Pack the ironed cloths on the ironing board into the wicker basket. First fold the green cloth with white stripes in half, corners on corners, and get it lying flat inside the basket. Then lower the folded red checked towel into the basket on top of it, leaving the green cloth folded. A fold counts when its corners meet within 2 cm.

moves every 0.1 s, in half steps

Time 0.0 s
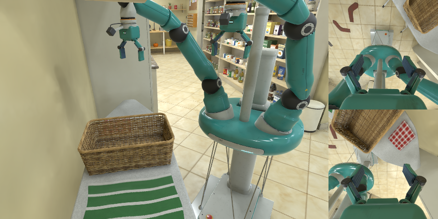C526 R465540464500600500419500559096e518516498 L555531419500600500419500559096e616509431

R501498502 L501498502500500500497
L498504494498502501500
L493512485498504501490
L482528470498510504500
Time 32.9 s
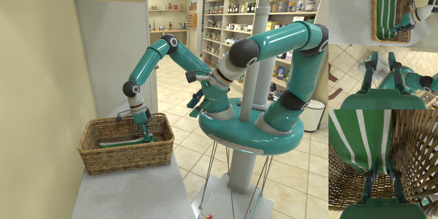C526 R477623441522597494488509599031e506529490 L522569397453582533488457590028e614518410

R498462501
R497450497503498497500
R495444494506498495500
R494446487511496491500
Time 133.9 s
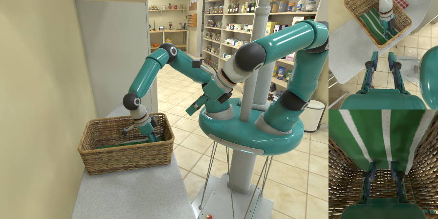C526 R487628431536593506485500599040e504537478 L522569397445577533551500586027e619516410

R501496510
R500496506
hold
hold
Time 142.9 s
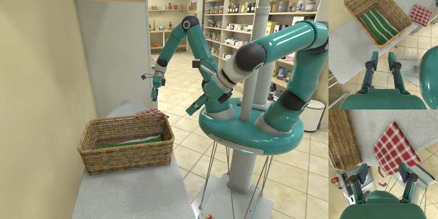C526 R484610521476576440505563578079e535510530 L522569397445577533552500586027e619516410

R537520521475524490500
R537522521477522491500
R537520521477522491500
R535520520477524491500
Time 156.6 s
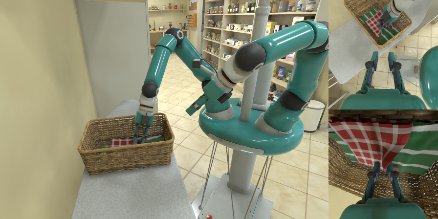C526 R469621425475589462593532515022e512522493 L522569397445577533551500586027e619516410

R508498501
R510494502500500500527
R512486508
R515476511499500498515
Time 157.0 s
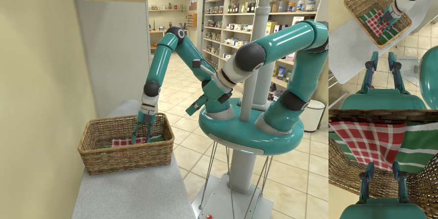C526 R472620426475589462593532514050e514521494 L522569397445577533551500586027e619516410

R519466516500500497500
R520458520502500496500
R521448521
R521440521500500497500
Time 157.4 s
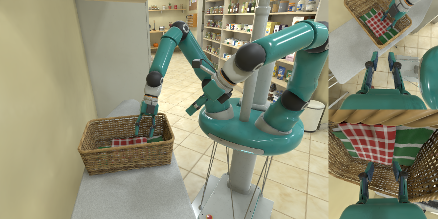C526 R476610430477590462594530514050e519515500 L522569397445577533552500586027e619516410

R517428522500500494500
R512416524
R510408523502498496500
R510404523500498494500
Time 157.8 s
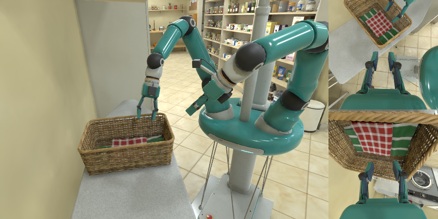C526 R479591435480590462595527515050e528510510 L522569397445577533552500586027e619516410

R508406522500500494500
R507414520502500496500
R505434515
R504458510500500497500
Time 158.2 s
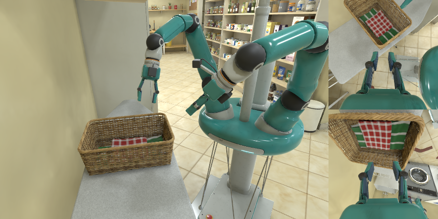C526 R480575439482591462596525515050e534508516 L522569397445577533552500586027e619516410

R501480504
hold
hold
hold
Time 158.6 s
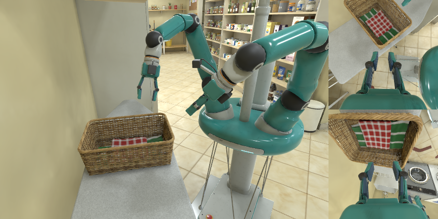C526 R480574439483591463596524515050e534508516 L522569397445577533551500586027e619516410

hold
R501498502
hold
hold
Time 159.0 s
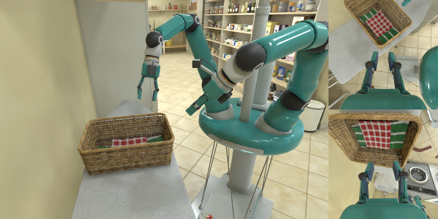C526 R481574439483591463596524515050e534508517 L522569397445577533551500586027e619516410

hold
hold
hold
hold
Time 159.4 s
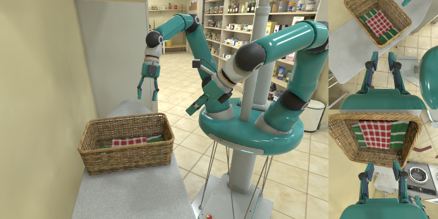C526 R481574439483591463596524515050e534508517 L522569397445577533551500586027e619516410

done
